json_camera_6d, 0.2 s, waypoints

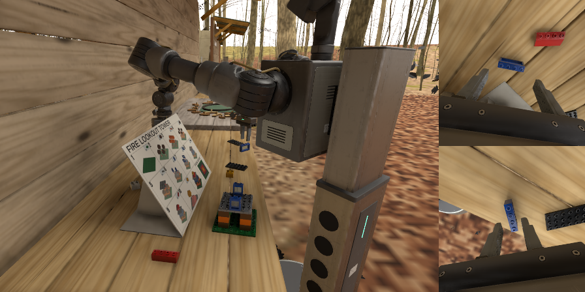R 142 -45 1310, -1 94 34, -62 -27 74, 34. L -247 -13 1115, -1 94 34, 89 -15 44, 81. Base. Camera 1237, 1 -94 -34
{"right": {"position": [0.142, -0.045, 1.310], "rotation": [-0.787, 0.199, -0.584, -0.617, -0.272, 0.738], "gripper": 0.034}, "left": {"position": [-0.247, -0.013, 1.115], "rotation": [-0.465, -0.302, 0.832, 0.885, -0.150, 0.440], "gripper": 0.081}, "base": [0.000, 0.000, 0.000]}

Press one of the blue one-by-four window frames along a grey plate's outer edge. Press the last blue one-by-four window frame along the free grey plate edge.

{"right": {"position": [0.142, -0.045, 1.310], "rotation": [-0.787, 0.200, -0.584, -0.617, -0.272, 0.738], "gripper": 0.034}, "left": {"position": [-0.248, 0.014, 1.124], "rotation": [-0.475, -0.305, 0.825, 0.880, -0.153, 0.450], "gripper": 0.081}, "base": [0.000, 0.000, 0.000]}
